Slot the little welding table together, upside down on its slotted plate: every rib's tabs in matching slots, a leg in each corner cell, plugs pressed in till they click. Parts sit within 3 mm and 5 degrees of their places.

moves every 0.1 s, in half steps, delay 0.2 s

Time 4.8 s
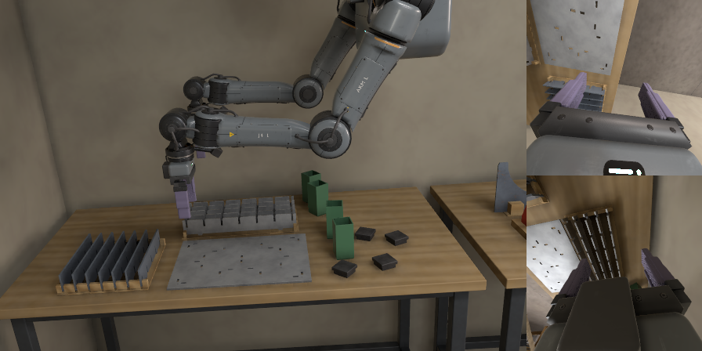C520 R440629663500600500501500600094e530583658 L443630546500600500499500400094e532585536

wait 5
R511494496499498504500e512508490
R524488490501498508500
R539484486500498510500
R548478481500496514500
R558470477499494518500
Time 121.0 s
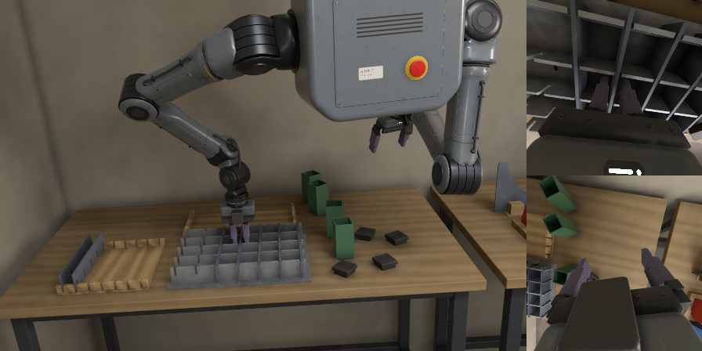C520 R588628637488590542595498532094e606614533 L470679587499600500600501498024e421560560

L500432500
L500418500
L500414500
L500422500
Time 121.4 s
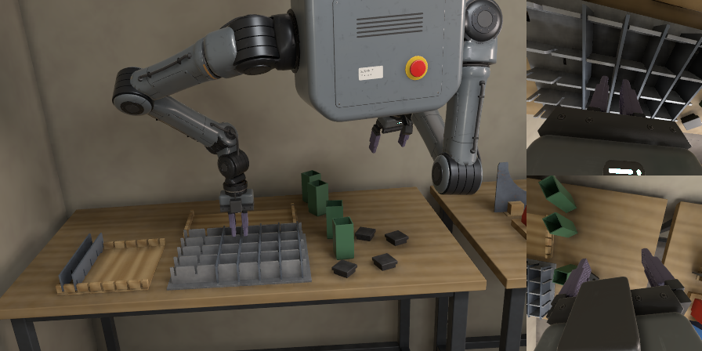C520 R588628637488590542595498532094e606614533 L470668587499600500600501498024e418554557

L500436500
L500452500e492474497
L500466500
L500484500
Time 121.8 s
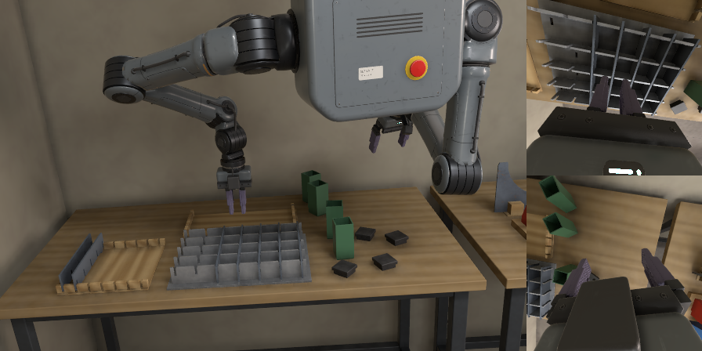C520 R588628637488590542595498532094e606614533 L470651587499600500600501498024e414547554

hold
hold
hold
B507498499
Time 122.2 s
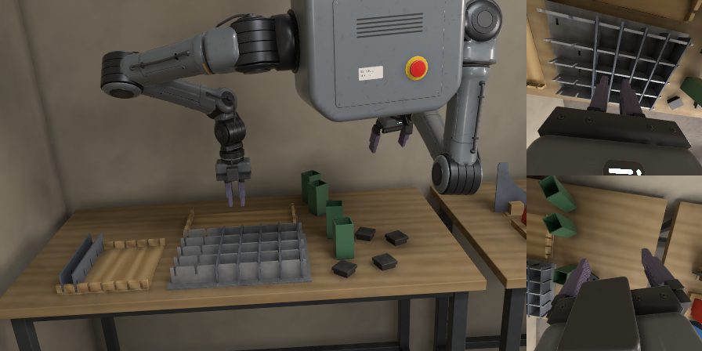C520 R588628637488590542595498532094e606614533 L470647587499600500600501498024e414544554

B521495498
B533493497
B535492496
B527494497
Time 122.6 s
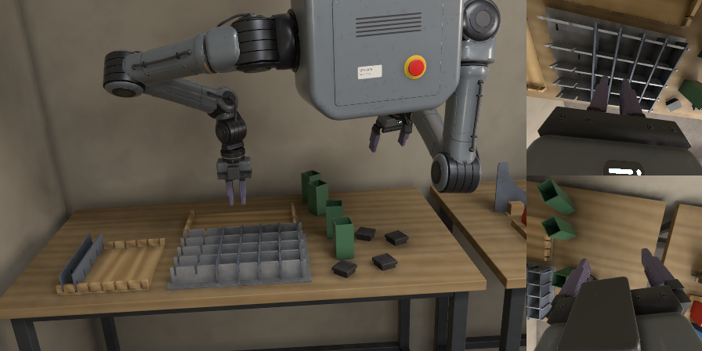C520 R589628643488590542595498531094e606614537 L471647593499600500600501498024e414544558

hold
hold
hold
hold
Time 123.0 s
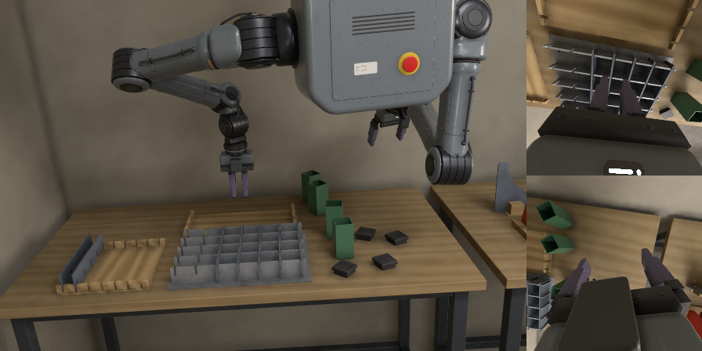C520 R590628653489590542595498531094e606614548 L471647604499600500600501497024e415544571

hold
hold
hold
R500504500 L500504500
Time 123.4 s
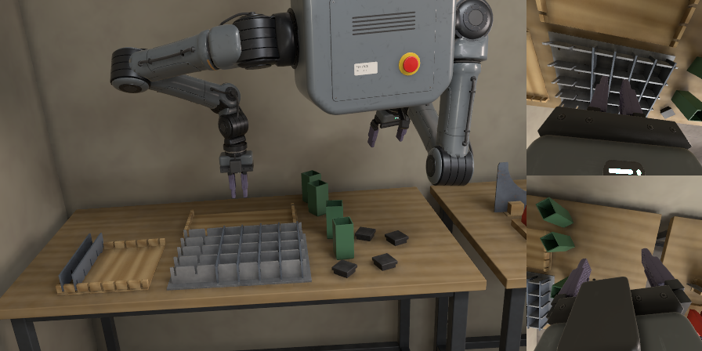C520 R590628652489590542595498531094e606614548 L471647603499600500600501497024e415544570

R500518500e500518500 L500518500e500518500
R500534500e498536500 L500534500e500536500
R500546500e502544498 L500546498e500544500
R500550500e507542497 L500550500e502544500
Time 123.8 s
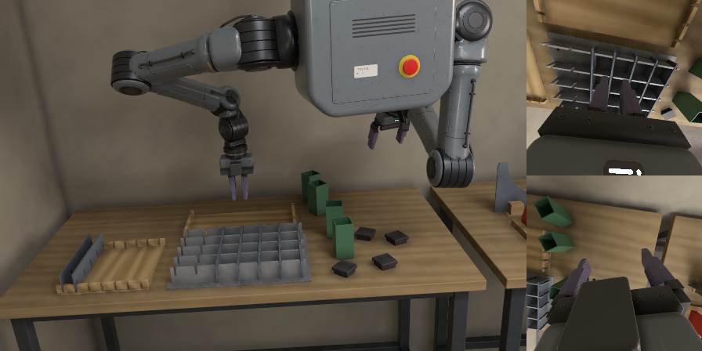C520 R590631652489590542595498531094e607615547 L471650603499600500600501497024e415546570

R500550500e507542497 L500550500e502546502
R500542500e500542500 L500542500e500542500
R500538500e498542500 L500540500e500540500
R500536500e496542501 L500538500e500540498
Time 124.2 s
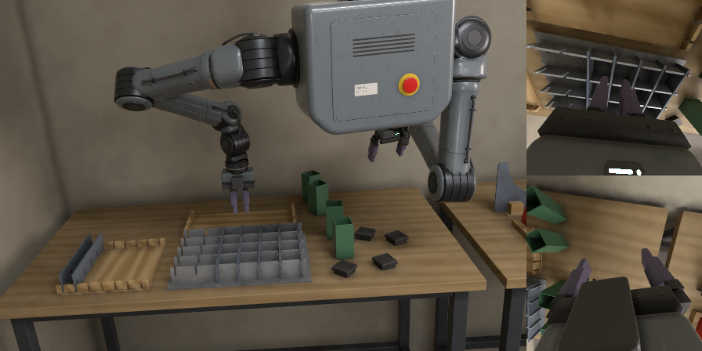C520 R590642652489590542595498531094e608625547 L471661603499600500600501497024e415556571

R500528500e489540504 L500528500e498536498
Re491522505
hold
hold
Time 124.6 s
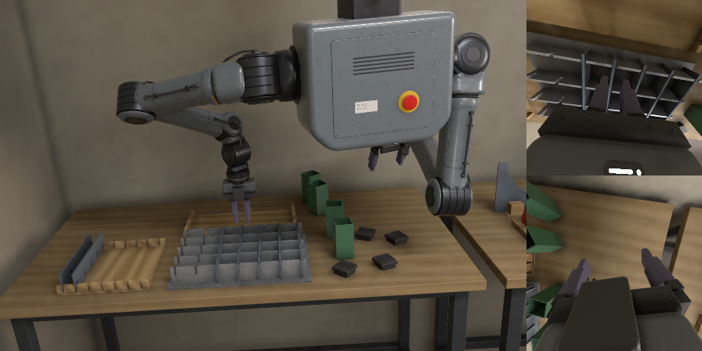C520 R590648652489590542595498531094e607634547 L472667603499600500600501497024e415565570

hold
hold
L486500498
L470498495
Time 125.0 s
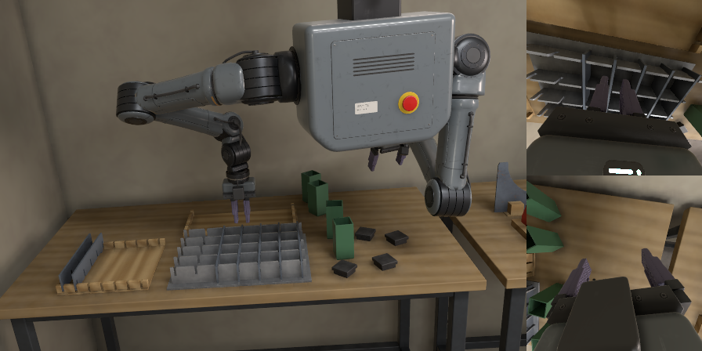C520 R590648652489590542595498531094e606634548 L471667603499600500600501497024e415565570

L453498493
L440498493
L425496490
L413494488
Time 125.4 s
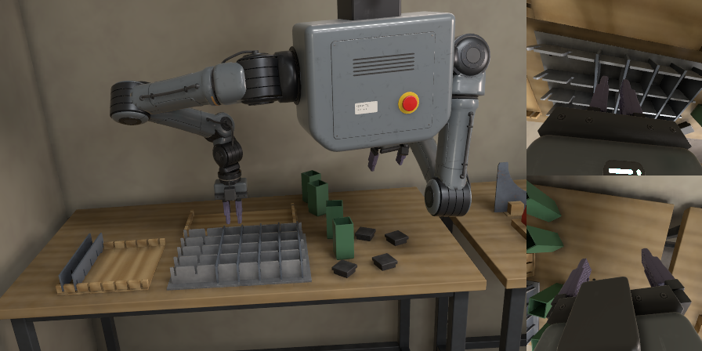C520 R590648652489590542595498531094e606634548 L464667602499600500600501497024e413563564

L403494487
L397494486500498500500
L397494484
L395494483
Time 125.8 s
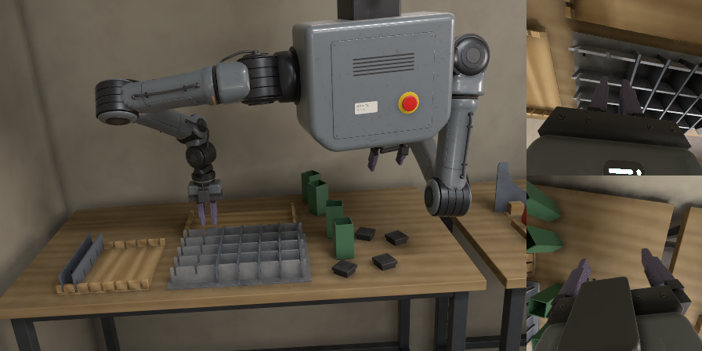C520 R590648652488590542595498531094e606634548 L444666599499600500600501498024e409559549

L395494485
L397494486
L397494486
L397494486
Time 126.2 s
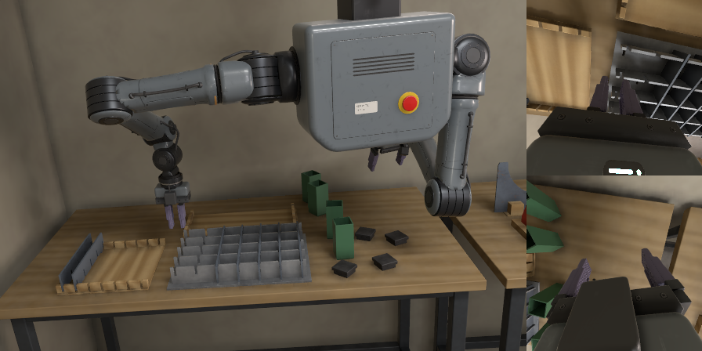C520 R590648652489590542595498531094e606634548 L421664595500600500600500498024e409556536

L397494486
L399494486
L407494487500498500500
L419496489
